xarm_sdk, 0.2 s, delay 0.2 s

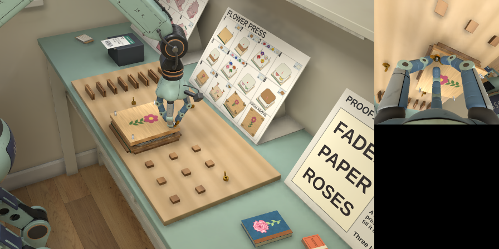R 521 -103 879, 0 1 -100, -100 -5 0, 19, tips 0 -18 147, 15 9 147, -16 8 147. Base. Camera 161 -1090 1632, 31 75 -59, 93 -36 3
arm.set_servo_cartesian([520.7, -102.8, 879.1, -180.0, 0.4, -87.4])
arm.set_gripper_position(117)
arm.move_thumb(0.0, -17.7, 146.6)
arm.move_index(15.1, 9.5, 147.1)
arm.move_middle(-15.6, 8.4, 147.1)
base.move(0.0, 0.0, 0.0)

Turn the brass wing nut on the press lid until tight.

arm.set_servo_cartesian([517.6, -107.0, 889.4, -180.0, 0.4, -53.5])
arm.set_gripper_position(114)
arm.move_thumb(0.0, -18.0, 146.2)
arm.move_index(15.0, 8.4, 146.0)
arm.move_middle(-15.4, 8.4, 147.1)
base.move(-0.2, -0.1, 0.0)
